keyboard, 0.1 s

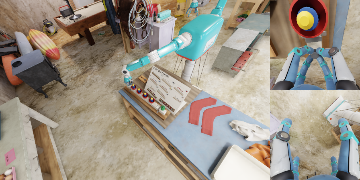R 638 613 1627, -2 100 0, -75 -1 -66, 126, tips 0 -73 123, 72 0 123, 0 72 123, -72 0 123. L -193 920 825, -1 100 1, -15 1 -99, 13, tips 0 13 122, 13 0 122, 0 -14 122, -14 0 122. Base. Camera 1849, -11 78 62, 99 14 0

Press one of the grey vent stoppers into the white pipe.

L> x13 thumb 0 7 3 index 10 0 6 middle 0 -10 6 ring -10 0 6
